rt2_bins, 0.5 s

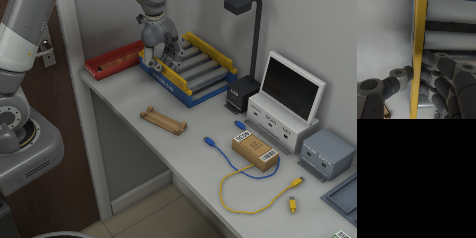R 606 13 88, 12 -1 -99, 98 -13 12, 5, tips 0 -15 175, 30 14 177, 0 13 178, -30 13 178. Camera -242 -946 978, 52 54 -66, 72 -70 -2

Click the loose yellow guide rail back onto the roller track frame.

0 128 128 123 128 128 128 255 128 127 129 128 127 127 128 128 128 128 128 128
